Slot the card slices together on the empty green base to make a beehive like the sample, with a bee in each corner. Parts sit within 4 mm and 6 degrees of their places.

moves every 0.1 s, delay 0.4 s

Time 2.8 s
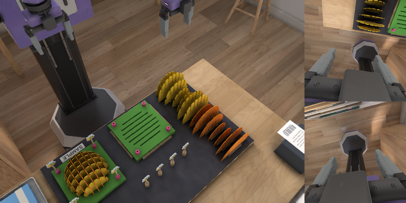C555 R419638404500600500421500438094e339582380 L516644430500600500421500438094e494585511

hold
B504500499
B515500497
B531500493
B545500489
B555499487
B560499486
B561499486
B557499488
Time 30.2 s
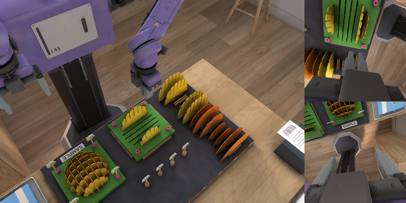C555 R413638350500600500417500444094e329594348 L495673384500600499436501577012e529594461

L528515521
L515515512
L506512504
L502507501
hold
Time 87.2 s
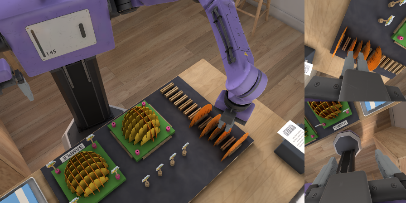C555 R401638348500600500410500455094e318595356 L553672348500600500417499556012e530602427

L506512496500505499500
L501508499
hold
L500501500
hold
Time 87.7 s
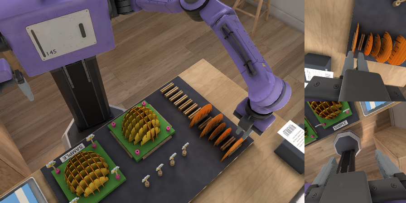C555 R401638348500600500410500455094e318595356 L566677345500600500435500576012e529612419

hold
L500504500
L499509501
L499512501
L500512500
L500509500
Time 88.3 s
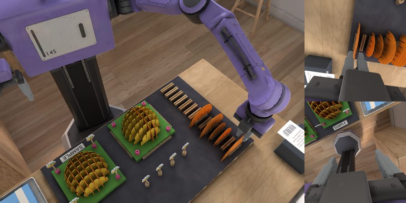C555 R401638348500600500410500455094e318595356 L567679344500600500436500577012e529613419

hold
L499502500
hold
hold
L500500500500500500488
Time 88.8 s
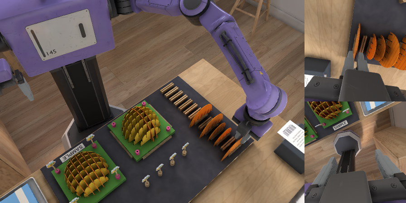C555 R401638348500600500410500455094e318595356 L567684345500600500436500577012e530614419

hold
hold
hold
L500499500
L500493500
L500484500e501497504
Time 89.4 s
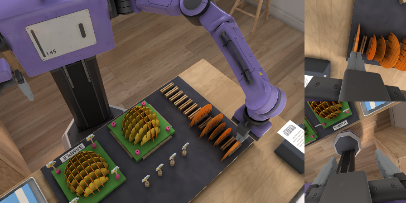C555 R401638348500600500410500455094e318595356 L566684345500600500436500577001e530614419

L499468501500499500500
L497455503500498500500
L489447506500492500500
L478447508500487500500
L465453508500482500500
L456459505500479500500
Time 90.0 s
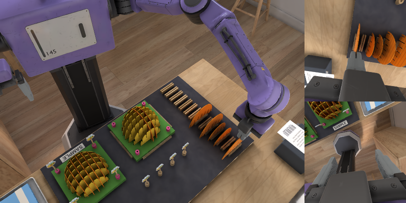C555 R401638347500600500410500455094e318594356 L566678345500600500435500576001e530613419

L451467503500478501500
L448473501500477501500e489473511
L447479500501478501500
L447483500501477500500
L447486500501477501500
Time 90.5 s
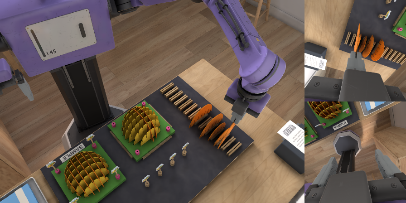C555 R401638348500600500410500455094e318594356 L552655347501600499418501557001e527596428

L447490500500477501500
L448494501500478501500
L449497501500478500500e482481501
L451498502500478500500
L451499503500478501500
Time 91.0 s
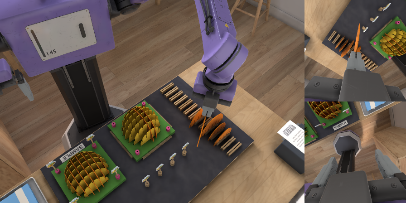C555 R401638348500600500410500455094e319594356 L529648347500600500403500526001e520585430

L453500505500478501500
L455500506500478501500
L457500508500478500500
L460500510500478501500
L464501513500478501500e479486507
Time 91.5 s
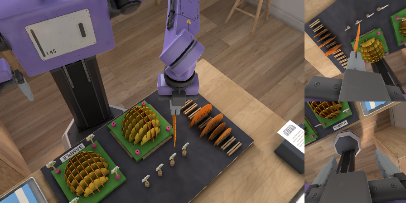C555 R401638348500600500410500455094e319594356 L507647348500600500400500492001e511577431

L468502516500478501500e482487509
L473506520500478500500e483488512
L477509522500479500500
L481514522500481500500
L485516518500485501500
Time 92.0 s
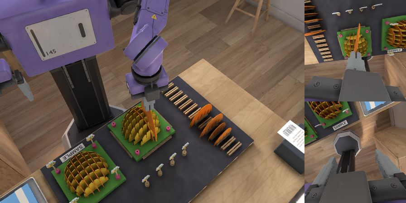C555 R401638348500600500410500455094e318594356 L490647352500600499409500459001e501570433

L491516512501490501500
L495514505
L499509501
L500505500500500500500
hold
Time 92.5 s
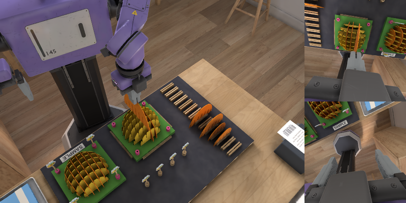C555 R401638348500600500410500455094e318594356 L482653361500600499423500437001e495566437

hold
hold
L500502500
L500505500
L500509500
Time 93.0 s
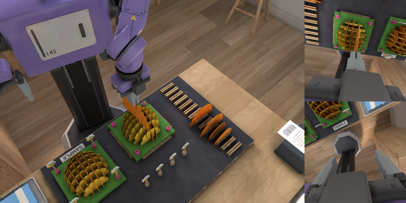C555 R401638348500600500410500455094e318594356 L481655361500600500423500436001e494566437

L500512501
L500517501
L500521500
L500524500
L500524500
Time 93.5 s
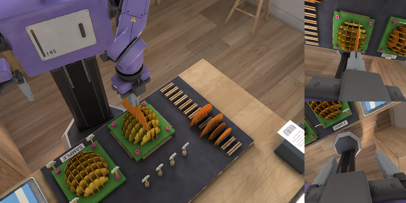C555 R401638348500600500410500455094e318594356 L481658361500600500423500436001e494566436

L500524500
L500524500e502506487
L500524500e502507487
L500523500e502507487
L500519500e500505490
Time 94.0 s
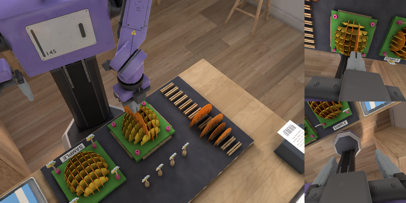C555 R401638348500600500410500455094e318594356 L481668361500600500423500436001e494568431

L500513501e500504493
L500507501e500502496
Le500501499
hold
hold
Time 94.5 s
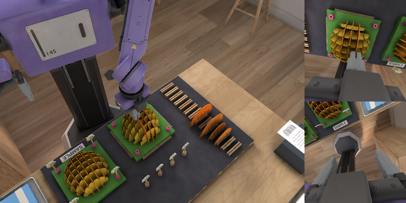C555 R401638347500600500410500455094e318594356 L481677361500600500423500436001e495571426

L500499500500500500510
L500499500500500500507
hold
L500500500
L500496500
L500490499
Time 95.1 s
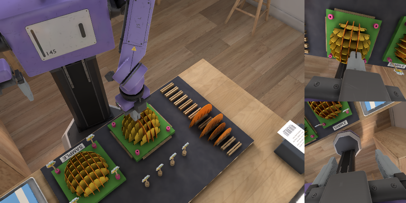C555 R401638348500600500410500455094e318594356 L481678361500600500423500436011e495571426

L501482498500504500500
L504476496500510500500
L509477496500516499500
L515484497500520500500
L522492501500521500505e524507509
